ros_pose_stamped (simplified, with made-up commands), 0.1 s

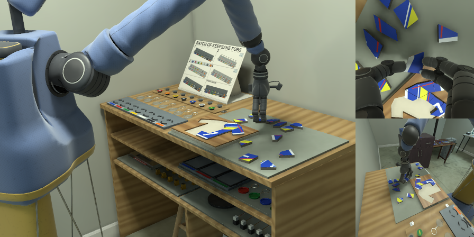R 613 -696 923, -2 -1 -100, -99 -14 2, 32, tips 0 -29 159, 15 24 160, -15 25 160. Base. Camera -1140 -1144 1579, 85 40 -33, 41 -91 -7
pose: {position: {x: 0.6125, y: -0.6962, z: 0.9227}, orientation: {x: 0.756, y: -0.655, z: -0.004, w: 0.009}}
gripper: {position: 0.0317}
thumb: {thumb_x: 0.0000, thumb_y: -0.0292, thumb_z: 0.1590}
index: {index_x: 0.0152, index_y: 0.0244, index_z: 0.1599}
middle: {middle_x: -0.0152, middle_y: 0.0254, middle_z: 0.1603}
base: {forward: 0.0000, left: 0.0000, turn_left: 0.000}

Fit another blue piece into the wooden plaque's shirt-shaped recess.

pose: {position: {x: 0.6165, y: -0.6323, z: 0.9228}, orientation: {x: 0.632, y: -0.775, z: -0.009, w: 0.005}}
gripper: {position: 0.0170}
thumb: {thumb_x: 0.0000, thumb_y: -0.0253, thumb_z: 0.1575}
index: {index_x: 0.0152, index_y: 0.0217, index_z: 0.1589}
middle: {middle_x: -0.0152, middle_y: 0.0217, middle_z: 0.1591}
